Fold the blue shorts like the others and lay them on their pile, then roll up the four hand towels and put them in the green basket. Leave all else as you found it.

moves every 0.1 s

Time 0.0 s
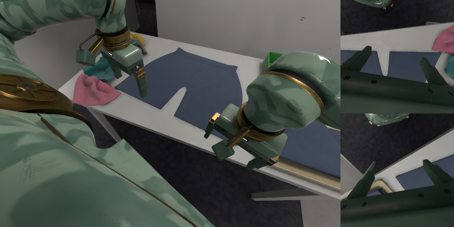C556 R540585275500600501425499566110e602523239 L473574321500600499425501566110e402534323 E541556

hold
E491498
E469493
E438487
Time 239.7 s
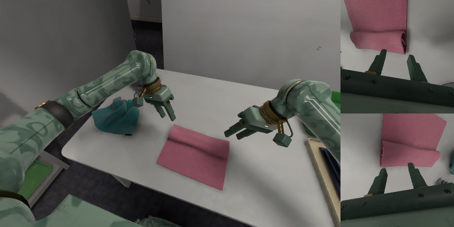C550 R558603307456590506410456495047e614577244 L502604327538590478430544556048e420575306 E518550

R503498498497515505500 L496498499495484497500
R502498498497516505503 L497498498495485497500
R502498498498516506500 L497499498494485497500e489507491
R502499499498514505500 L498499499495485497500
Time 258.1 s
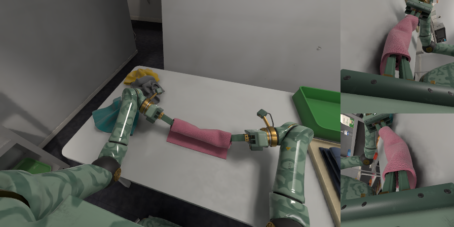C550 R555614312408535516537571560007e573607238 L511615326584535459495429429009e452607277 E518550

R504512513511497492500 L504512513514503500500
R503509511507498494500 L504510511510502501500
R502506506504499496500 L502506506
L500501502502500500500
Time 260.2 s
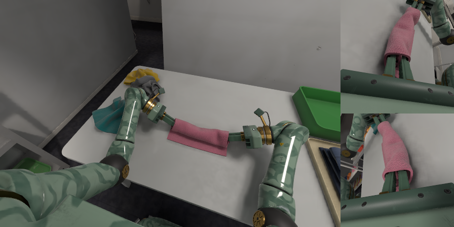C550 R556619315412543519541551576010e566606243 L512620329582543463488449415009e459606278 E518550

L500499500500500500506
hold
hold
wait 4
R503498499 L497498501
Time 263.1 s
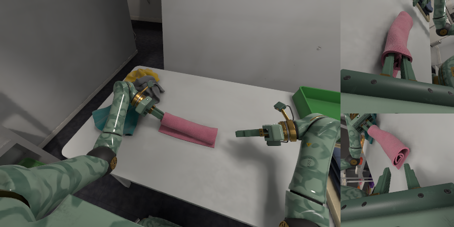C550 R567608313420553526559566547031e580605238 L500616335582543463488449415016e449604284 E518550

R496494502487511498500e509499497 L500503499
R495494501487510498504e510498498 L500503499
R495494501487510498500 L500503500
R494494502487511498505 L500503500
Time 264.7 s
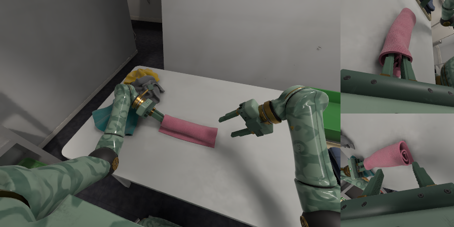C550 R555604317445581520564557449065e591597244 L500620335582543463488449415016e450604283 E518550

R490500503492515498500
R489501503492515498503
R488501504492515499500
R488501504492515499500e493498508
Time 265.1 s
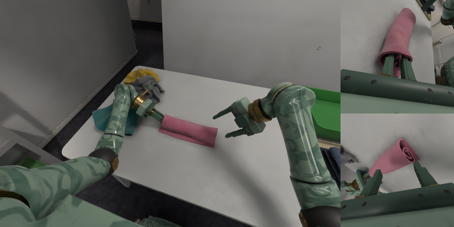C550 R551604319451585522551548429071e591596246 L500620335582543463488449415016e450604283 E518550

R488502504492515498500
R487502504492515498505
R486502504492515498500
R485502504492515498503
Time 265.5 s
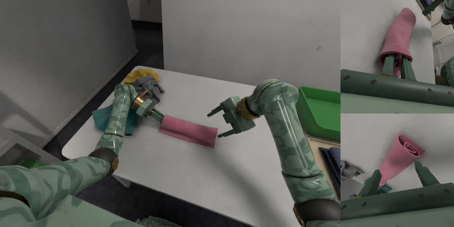C550 R545606321458588521534537414076e588595250 L500620335582543463488449415016e450604283 E518550

R485503505492515498500
R485503505492514499503
R484503505492515499500e488495512
R483504505492515498503e486495512
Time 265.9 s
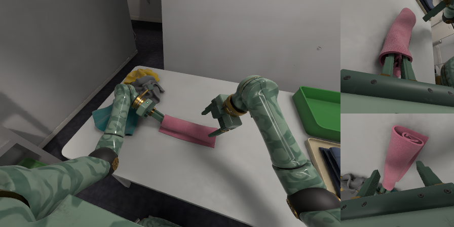C550 R539607323464592519514525404082e584592255 L500620335582543463488449415016e450604283 E518550

R483504505492515498500e487494512
R483505505492515498503e487494512
R483505505492515498500e485494512
R482505505492515498503
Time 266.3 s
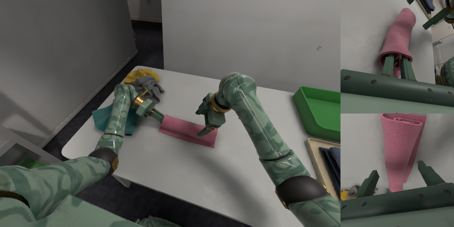C550 R531609326471595514493512401088e578589260 L500620335582543463488449415016e450604283 E518550

R481505505492515499500
R482506505492514499500
R485505504494511499500
R490504502496508499500
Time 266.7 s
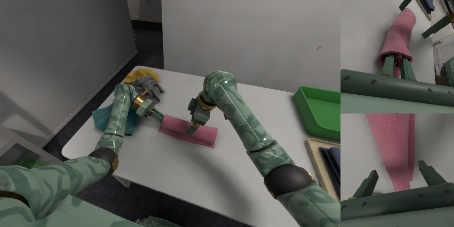C550 R524612328475596508473501404091e571586265 L500620335582543463488449415016e450604283 E518550

R495501501
R498499500500501500500
hold
hold
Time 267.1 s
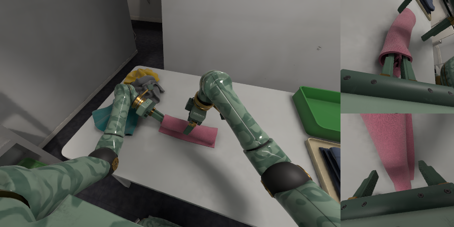C550 R522613328475597508469500405091e570586266 L500620335582543463488449415016e450604283 E518550

R499504500
R498508501
R497513502
R496517502
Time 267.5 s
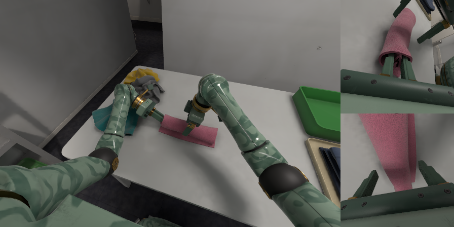C550 R521617329475597508469500405091e569587265 L500620335582543463488449415016e450604283 E518550

R495519502
R496518502
R497514502
R498510501
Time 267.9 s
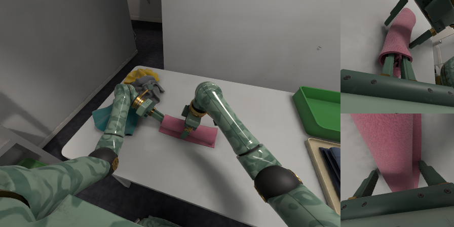C550 R520624330475597507469500405091e567589264 L500620335582543463488449415016e450604283 E518550

R499505500
hold
hold
R500500499500501500488
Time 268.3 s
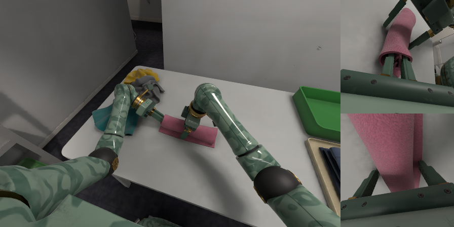C550 R520625330475597508469500405089e566589264 L500620335582543463488449415016e450604283 E518550

hold
R500499500
hold
hold
R500500499500499500487
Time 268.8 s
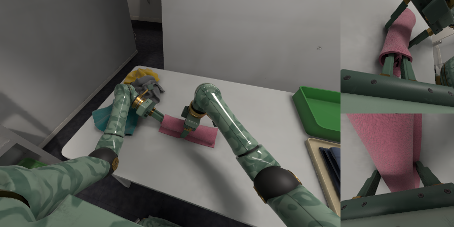C550 R520625330475597508469500405067e566589263 L500620335582543463488449415016e450604283 E518550

hold
hold
R500499500500501500490
R500499500501501500490
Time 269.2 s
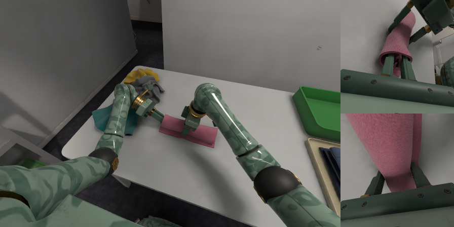C550 R520625330475597508469500405056e566589264 L500620335582543463488449415016e450604283 E518550

R499499500501500500496
hold
hold
R500500499500500500490
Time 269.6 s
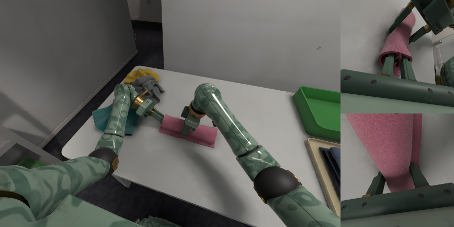C550 R520625330475597508469500405042e566589263 L500620335582543463488449415016e450604283 E518550

hold
R500500499500500500497
hold
R500499500500500500490
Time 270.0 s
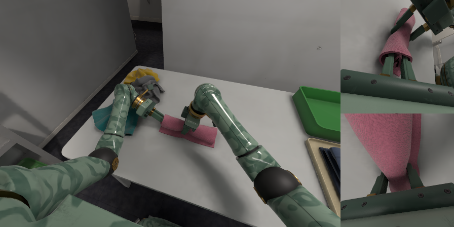C550 R520625330475597508469500405030e566589263 L500620335582543463488449415016e450604283 E518550

hold
hold
R500500499500500500490
R500500499500500500490
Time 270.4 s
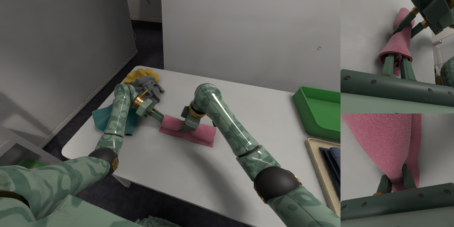C550 R520625330475597508469500405022e566589263 L500620335582543463488449415016e450604283 E518550

hold
R500500500500500500493
hold
hold
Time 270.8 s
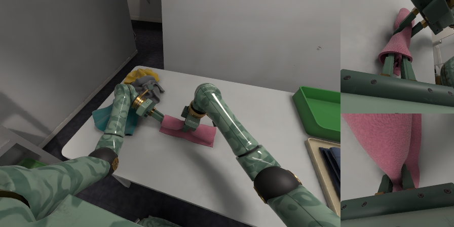C550 R520625330475597508469500405019e566589263 L500620335582543463488449415016e450604283 E518550

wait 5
L497498501
L493495503
L488493505
L485492506
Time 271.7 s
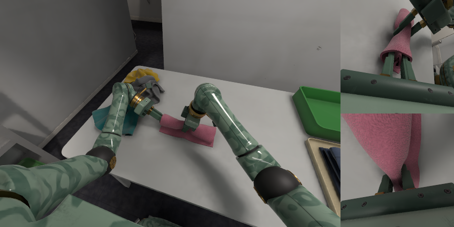C550 R520625331475597508469500405018e566589263 L498618336582543463488449415015e447604285 E518550

L483491507
L483491507
L487493506
L492495503
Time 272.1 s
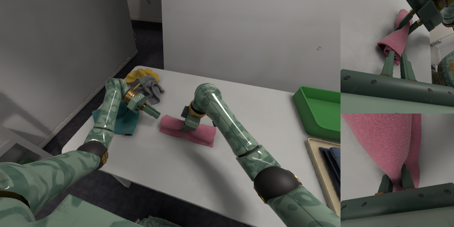C550 R520625331475597508469500405018e566589263 L491615339582543463488449415015e441602288 E518550

L496497501
hold
hold
hold
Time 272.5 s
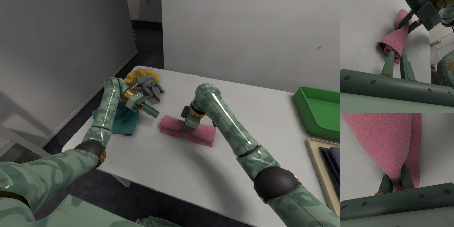C550 R520625330475597508469500405018e566589263 L490614339582543463488449415015e440601288 E518550

R500497499 L499496499499497501500
R500493499 L497493498497495504504
R501488499 L495490496494492506500
R502485499 L494487495492490508500
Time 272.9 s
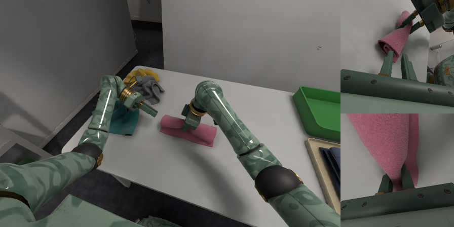C550 R520622330475597508469500405018e567588264 L489611338582547468500444417019e437602286 E518550

R503483499 L494486494492489508500e489503493
R503482499 L494486495492489508505
R504482499500501500500e502496503 L494486495491490508500
R505482498501502499500 L493487495491490509500
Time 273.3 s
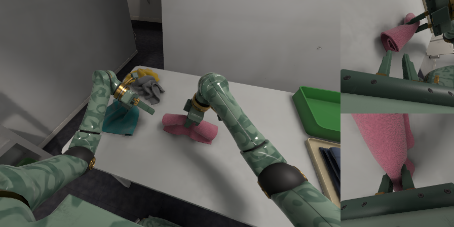C550 R522614330476597509468501405018e568586265 L486606336580554474520435427024e431603284 E518550

R506482498502504499500 L492487496492491510500
R508481498502505499500 L492487496492491510505
R510481498502506499500 L492488496491491510500
R512481498502506499500 L491488496491491510503
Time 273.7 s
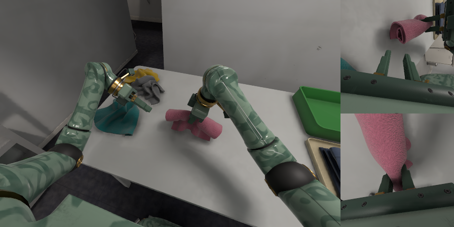C550 R525606329478597514460505408018e572585266 L483601335574563478540431440032e423600285 E518550

R514481498503506499500 L491488497492491510500
R513481498503505499500 L491488497492492510500
R511485498502504499500 L492491498493494508500
R508489498501503499500 L494493499495495505500
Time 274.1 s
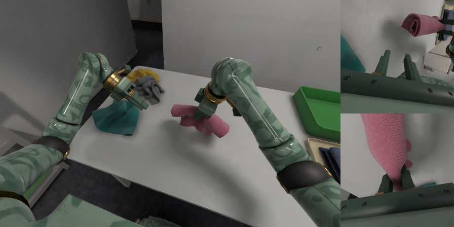C550 R531599328481596519454509412018e578582266 L479596334568570478555432452032e414593289 E518550

R505494499
hold
L500500499
hold
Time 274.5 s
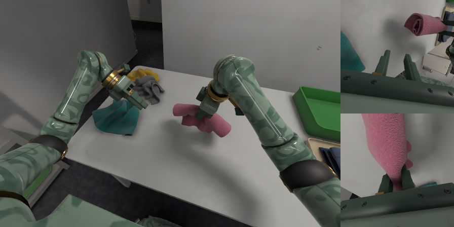C550 R531598328481596520453509412018e580581266 L479596334568571479557432454032e413592289 E518550

hold
hold
hold
hold
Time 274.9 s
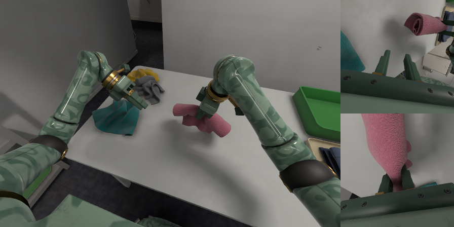C550 R531598328481596520454509412018e580581267 L479596334568571479557432454032e413592289 E518550

hold
hold
hold
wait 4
R507497498500504500500 L499497498499497502503
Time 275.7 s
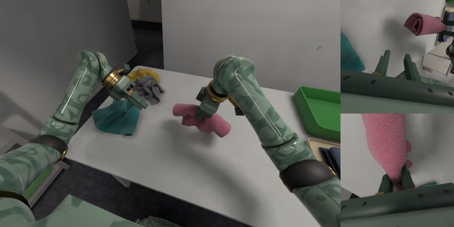C550 R531599328481596520454509412018e580581267 L479596334568571479557432454032e413592289 E518550

R515493497500508500500e510498497 L498495497497494504500
R524490496500512499500 L498494496495491506500
R529488496501514499500 L497492496493488508500e491491504
R533487496501516499500 L496491496492487509500
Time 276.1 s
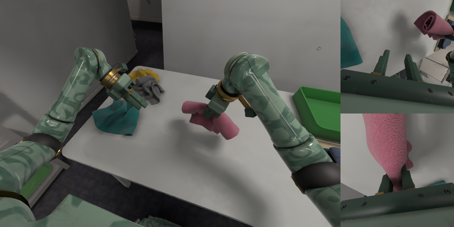C550 R541595327485596523440510421018e587579265 L478594332564575482568434467035e409590290 E518550

R535487495500517499500 L497491495492487508504
R535487495500517499500 L496492495493487508500
R535488495500516499500e524489491 L496492495493487508500
R535489495501516499500 L496493495492487508500
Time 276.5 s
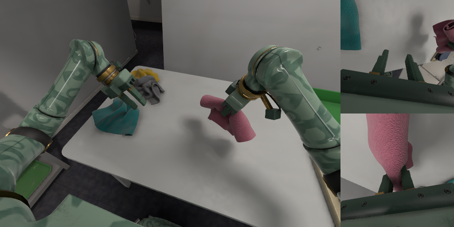C550 R555590325492596527423511438017e599574262 L476590331557581485580441489039e404583292 E518550

R536491495501516499500 L496494495492487508504
R537491495500516499500 L497493494493487508500
R538492495500517499500 L497494494493487509500
R537493494500517499500e519491487 L497495494492487508500
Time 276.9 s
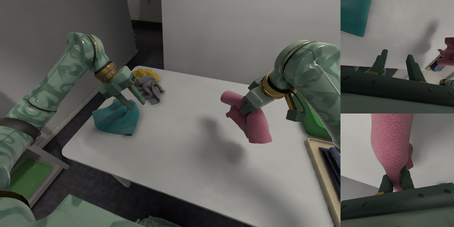C550 R571586323500596528410512459017e609569256 L475588328549586486587452511043e400576294 E518550

R537494494500516499500e517493487 L497495495493487507500
R538495495500515498500e517493486 L497496496497485506500
R539496495500515499500e516492486 L498496496500484505503
R539496494500515499500e515492486 L498496496501484505500
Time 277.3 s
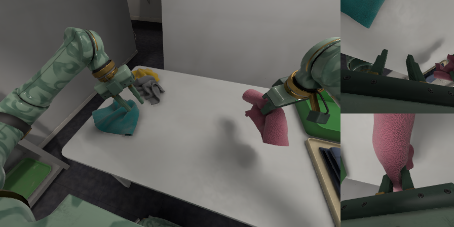C550 R588584320508596528403514480017e616566250 L473587326543590491586462533046e396571295 E518550

R539496494500515499500e514493486 L497496497501484505500
R540497494500515499500e512493487 L497497497501483504500
R540497494500515499500e511493487 L498497496501483504500
R540497493500515499500e510494488 L498496496501484505500
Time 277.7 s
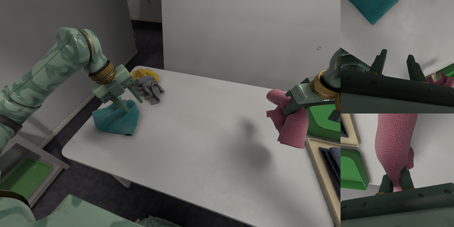C550 R605583318514596525401514502017e622563244 L472586325537593503578467554046e394567295 E518550

R541497494500516499500e509494489 L498496496501484505500
R542497494499516499500e508494491 L497497497501483504500
R541497494500515499500 L497497496501483504503
R542497493500515498500 L497497496501484504500
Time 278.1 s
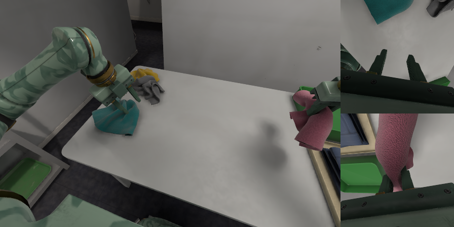C550 R622582315520596521404515525017e625560240 L471584324529595512564471571049e393562296 E518550

R543497494500515498500 L498497496501484505500
R543498494500515499500 L498498496501483505500
R543498494500515499500 L498499496501483504500
R543498494500515499500e500498501 L497499495502484504500
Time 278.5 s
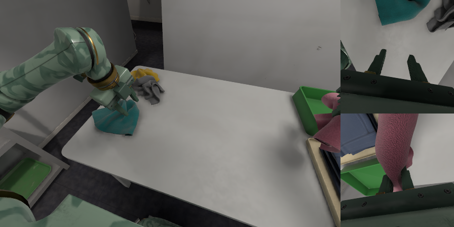C550 R641581313525596515412516545017e627558238 L470584322518596520546474585049e394557299 E518550

R542498494500515498500 L497498495501484505500
R534499495500512498500 L499498496501487504500
R523499497500508499500 L499499497500491502500
R511499498500504499500 L499500498500496501500
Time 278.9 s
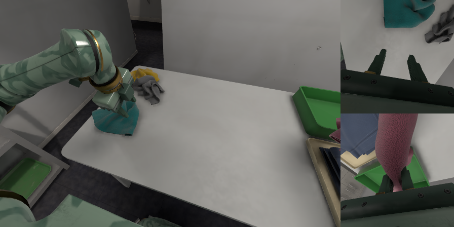C550 R656581311528596510422517560017e627556240 L470583321509597524531474592049e396553302 E518550

hold
L500500499500500500500
hold
hold
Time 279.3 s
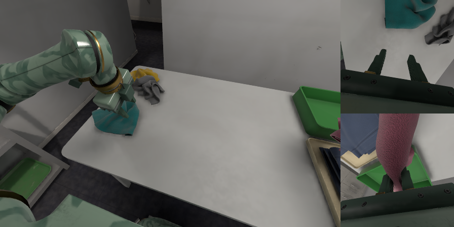C550 R657581311529595510422517561017e627556240 L470583320508597524530474592049e396553302 E518550

L500499500
hold
hold
hold
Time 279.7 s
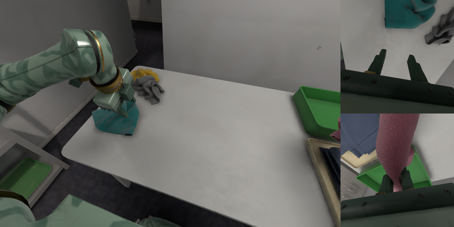C550 R657581311529595510422518561017e627556240 L470583321508597524530474592049e396553302 E518550

hold
hold
hold
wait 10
B500497502
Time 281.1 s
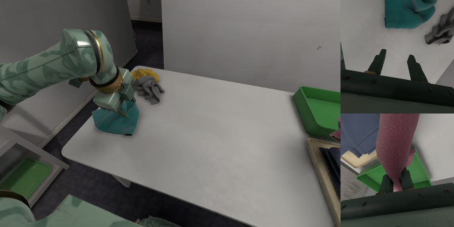C550 R657581311529595510422518560017e627556240 L470583321508597524530474592049e396553302 E518550

B499490505
B499482508
B498475512
B498468516
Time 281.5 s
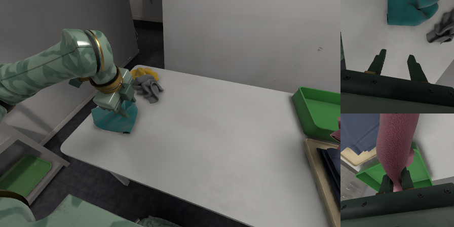C550 R657581311529595510422518561017e627556239 L470583321508597524530474592049e396553302 E518550

B498461519
B497455521
B497450524
B497445526
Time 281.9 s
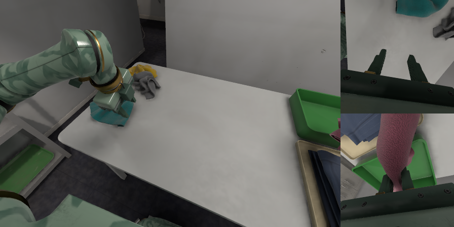C550 R657581311529595510422518561017e627556240 L470583321508597524530474592049e396553303 E518550

B497442527
B497440529
B497439529
B497439529
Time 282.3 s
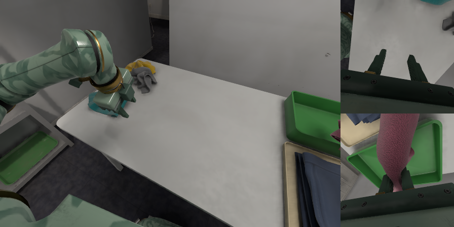C550 R657581311529595510423518561017e627556240 L470583321508597524530474592049e396553302 E518550

B497440529
B497442528
B497445526
B497449524
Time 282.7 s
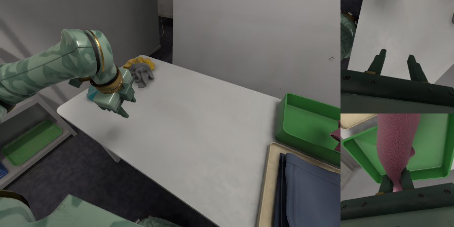C550 R657581311529595510423517561017e627556240 L470583321508597524530474592049e396553303 E518550

B498454522
B498460520
B498466516
B498473513
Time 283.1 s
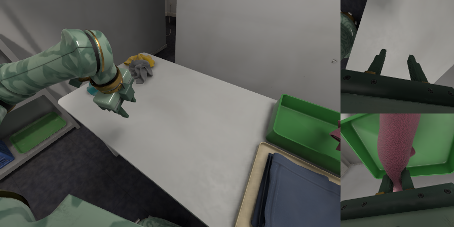C550 R656581311529595510423517561017e627556240 L470583321508597524530474592049e396553302 E518550

B498480509
B499488505
hold
hold
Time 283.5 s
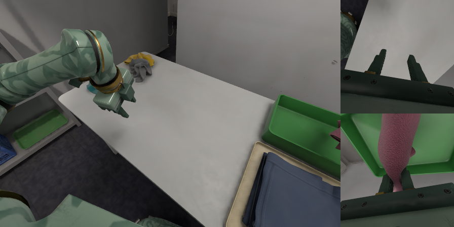C550 R656581311529595510423517561017e626556240 L469583321508597524530474592049e396553303 E518550

R499499500
hold
hold
hold
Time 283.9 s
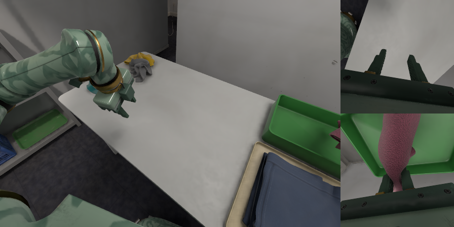C550 R657581311529595510423517561017e627556240 L470583321508597524530474592049e396553302 E518550

hold
hold
hold
hold
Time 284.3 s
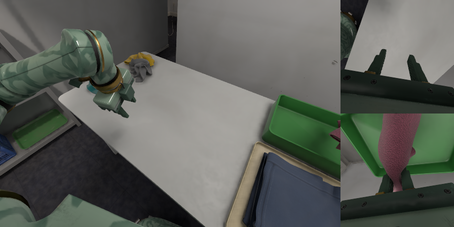C550 R657581311529595510423517561017e627556240 L470583321508597524530474592049e396553302 E518550

E488498
E463495
E429490
E396486
